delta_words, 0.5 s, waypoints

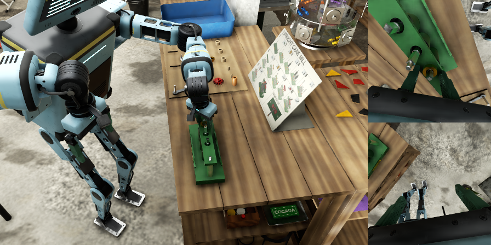R -265 622 554, 0 100 0, -47 0 -88, 110. L 46 874 868, 12 98 13, -77 1 64, 44. Base. Camera 1012, -3 71 71, 100 4 0

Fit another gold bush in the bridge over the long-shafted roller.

L right 2 up 39 away 17 tipnear 1 ccw 2 B500500500
